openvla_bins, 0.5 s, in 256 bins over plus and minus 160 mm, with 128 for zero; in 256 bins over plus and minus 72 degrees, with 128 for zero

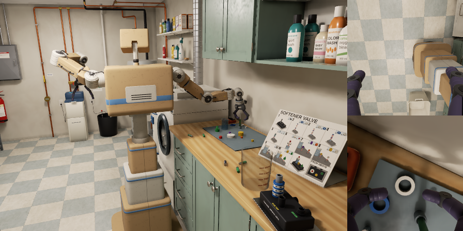R 545 34 2081, 21 89 40, 64 18 -75, 49, tips 0 -33 130, 0 33 131. L -691 -132 1979, 2 97 26, 96 -10 27, 126, tips 0 75 146, 0 -74 147. Base. Camera 642, -2 -97 -26

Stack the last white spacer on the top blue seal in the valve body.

128 130 130 128 128 129 100 128 128 128 128 128 128 128 128 128 128 128 128 255 128 128 128 128 128 128 128 128 128
